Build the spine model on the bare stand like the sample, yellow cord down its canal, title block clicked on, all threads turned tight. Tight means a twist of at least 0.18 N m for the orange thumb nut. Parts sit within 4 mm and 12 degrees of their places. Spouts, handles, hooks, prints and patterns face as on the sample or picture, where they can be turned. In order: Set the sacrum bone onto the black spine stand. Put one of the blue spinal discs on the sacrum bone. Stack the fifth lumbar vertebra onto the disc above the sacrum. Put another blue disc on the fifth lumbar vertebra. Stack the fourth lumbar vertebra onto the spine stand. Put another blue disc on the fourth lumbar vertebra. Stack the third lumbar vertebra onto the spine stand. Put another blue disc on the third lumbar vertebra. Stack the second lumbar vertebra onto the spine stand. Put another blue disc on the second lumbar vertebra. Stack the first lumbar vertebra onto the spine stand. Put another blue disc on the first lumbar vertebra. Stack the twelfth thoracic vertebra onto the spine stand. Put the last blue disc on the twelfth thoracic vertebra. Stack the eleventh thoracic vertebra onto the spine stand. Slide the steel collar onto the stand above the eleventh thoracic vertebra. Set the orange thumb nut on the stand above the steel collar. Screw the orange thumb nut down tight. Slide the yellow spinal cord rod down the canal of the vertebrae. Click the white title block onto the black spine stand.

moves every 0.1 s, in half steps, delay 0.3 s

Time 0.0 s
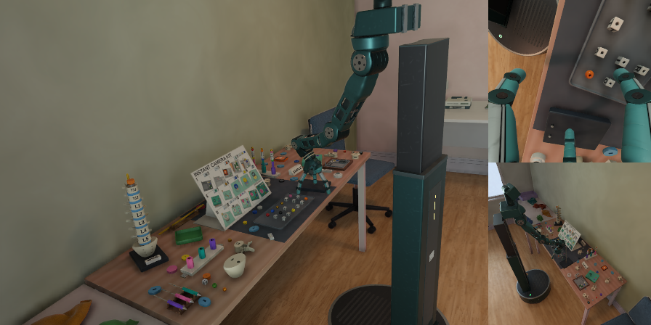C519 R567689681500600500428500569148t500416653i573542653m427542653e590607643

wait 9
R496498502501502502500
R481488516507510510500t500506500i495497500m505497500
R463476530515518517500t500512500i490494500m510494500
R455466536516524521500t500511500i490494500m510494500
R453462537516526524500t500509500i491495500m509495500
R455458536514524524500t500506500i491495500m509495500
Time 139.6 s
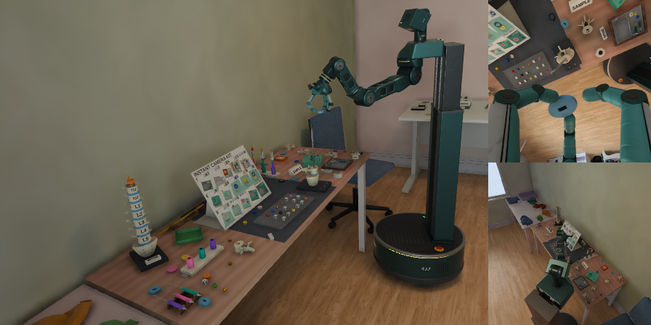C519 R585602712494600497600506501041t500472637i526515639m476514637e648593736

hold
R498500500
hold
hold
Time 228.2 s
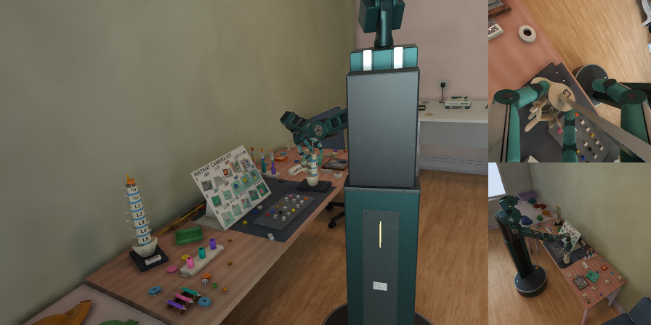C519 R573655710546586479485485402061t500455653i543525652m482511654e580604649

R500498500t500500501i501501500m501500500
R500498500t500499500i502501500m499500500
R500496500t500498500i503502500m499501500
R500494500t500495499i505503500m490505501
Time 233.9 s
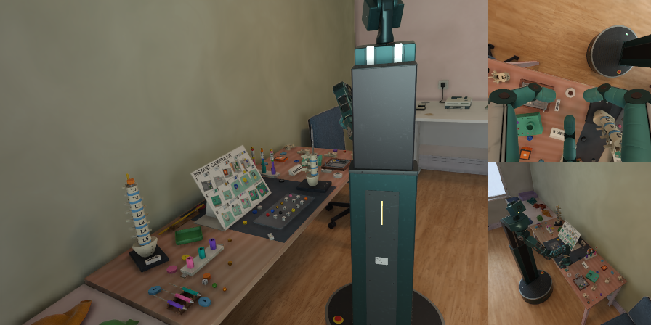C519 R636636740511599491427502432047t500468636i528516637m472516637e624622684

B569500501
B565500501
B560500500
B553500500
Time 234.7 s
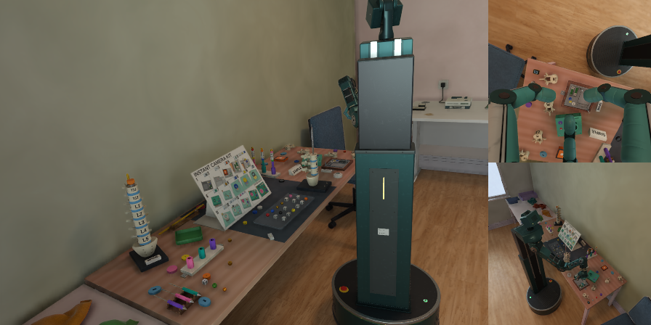C519 R656636795511599490427502431047t500468636i528516637m472516637e643622736

B509500501
B505500505
B510500515
B521501528
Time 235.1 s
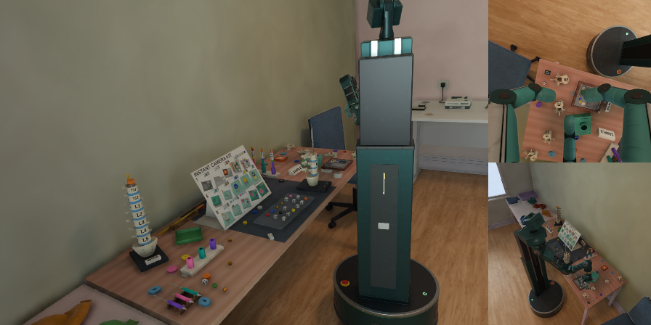C519 R659636805511599490427501431047t500468636i528516637m472516637e648622748

R500504506 B532501541
R500506512 B540502551
B547503561
R496500502 B553503570
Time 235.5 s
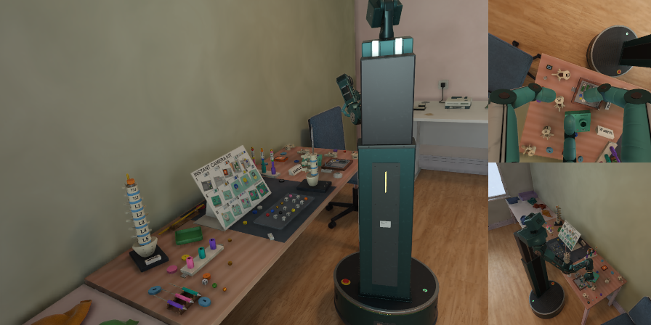C519 R653635809512599492431502427047t500468636i528516637m472516637e646622752

B558504574
B561504578
B562505580
B561505579
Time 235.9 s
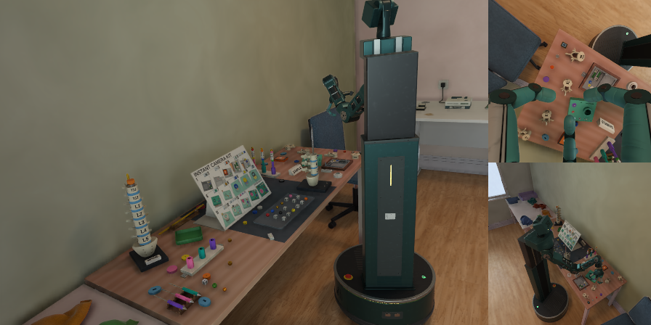C519 R633636828513599494445502416047t500468636i528516637m472516637e637621768

B559504576
B556504571
B551503565
B544503558
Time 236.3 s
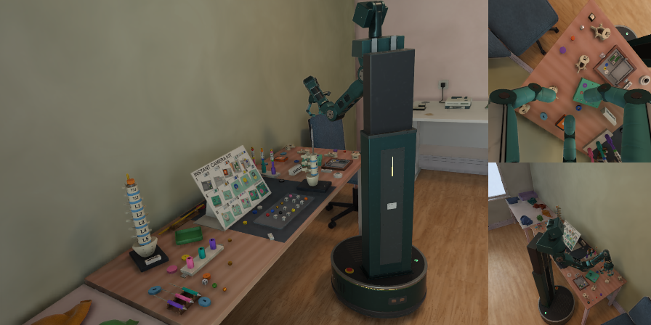C519 R602636845514599496466502406047t500468636i528516637m472516637e620621787

B536502546
R502498497 B527502535
B518501521
R505498497 B508501509
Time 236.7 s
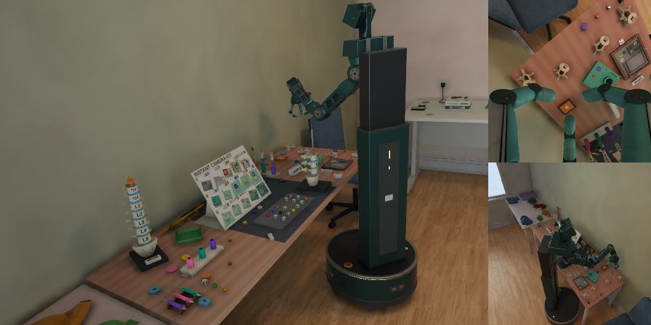C519 R578636852515599499482502402047t500468636i528516637m472516637e603621799

R506498499
hold
hold
hold
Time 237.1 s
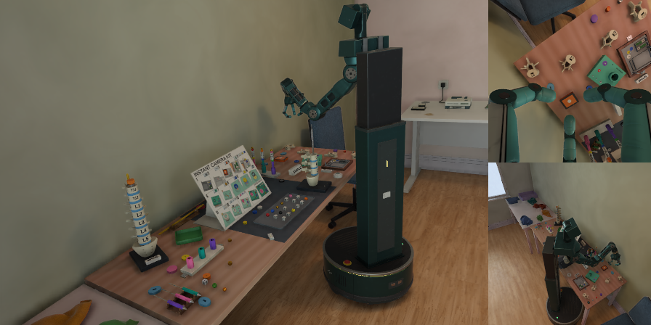C519 R568636854515599500489502401047t500468636i528516637m472516637e596621804

hold
hold
hold
hold
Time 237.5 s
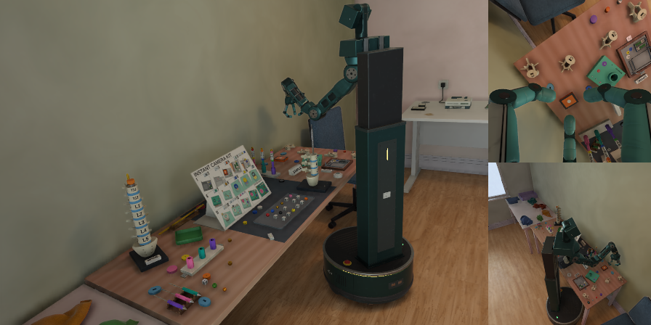C519 R568636854515599500489502401047t500468636i528516637m472516637e596622804

R500502500
R500510500e500510500
R500524500e500524500
R500536500e500538500
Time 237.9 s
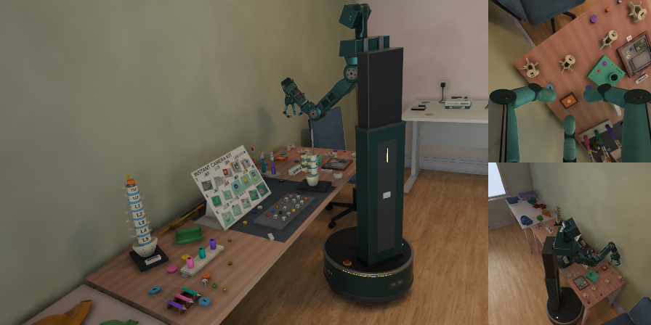C519 R568636854515599500489502401047t500468636i528516637m472516637e596622804

R500546500e500544500
R500554500e503550497
R500554500e503550497
R500548500e501546498
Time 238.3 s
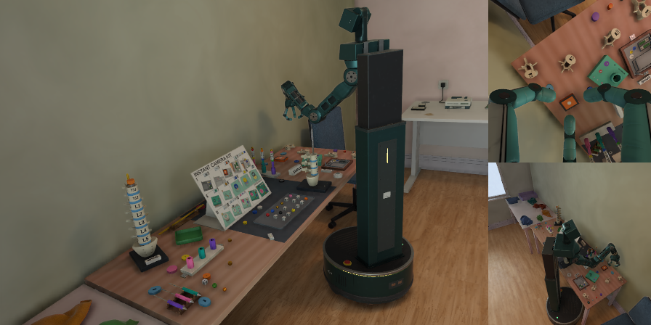C519 R568642854515599500489502401047t500468636i528516637m472516637e596626803

R500542500e500542500
R500542500e500542500
R500540500e499542502
R500544500e500544500
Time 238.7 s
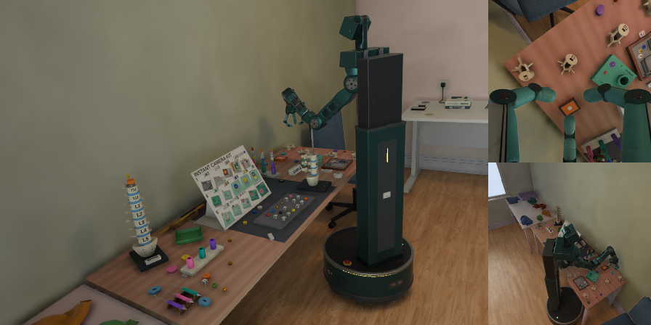C519 R568652854515599500489502401047t500468636i528516637m472516637e597636803

R500542500e500544500
R500542500e500544500
R500542500e500544500
R500544500e500544500
